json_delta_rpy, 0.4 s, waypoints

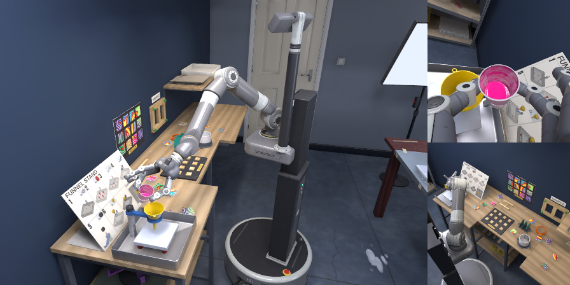R 313 789 243, 20 84 -50, 89 5 44, 49, tips 0 -38 176, 30 95 176, 0 35 178, -30 100 175. Base. Camera -435 1513 951, 46 -78 -43, -86 -51 1

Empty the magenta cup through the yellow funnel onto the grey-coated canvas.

{"arm": {"position": {"x": -1.3, "y": 7.1, "z": 3.9}, "rotation": {"roll": -9.6, "pitch": -23.2, "yaw": 16.7}, "grip": 0.23, "thumb": {"thumb_x": 0.0, "thumb_y": 5.1, "thumb_z": -0.9}, "index": {"index_x": 0.0, "index_y": -0.3, "index_z": 0.1}, "middle": {"middle_x": 0.0, "middle_y": -8.7, "middle_z": -1.8}, "ring": {"ring_x": 0.0, "ring_y": 0.3, "ring_z": -0.1}}}
